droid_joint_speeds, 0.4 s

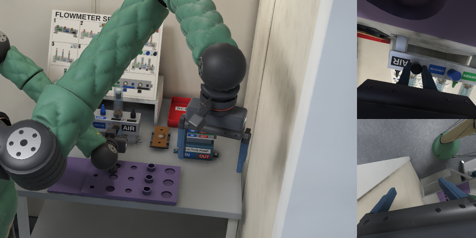R joints 121 14 52 130 49 91 26, 80 -649 564, 0 0 -100, 0 100 0, 110. L joints 86 -2 -125 96 14 -103 -51, 763 -179 74, 96 20 -20, -21 98 0, 27. Torso joints 763. Base. Camera -871 -811 1272, 82 20 -54, 28 -96 7

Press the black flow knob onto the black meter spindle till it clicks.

[0.00, 0.00, 0.00, 0.00, 0.00, 0.00, 0.00, 0.00, 0.00, 0.01, 0.00, -0.03, 0.00, 0.04, -0.01, 1.00, 0.000, 0.000, 0.000, 0.000]
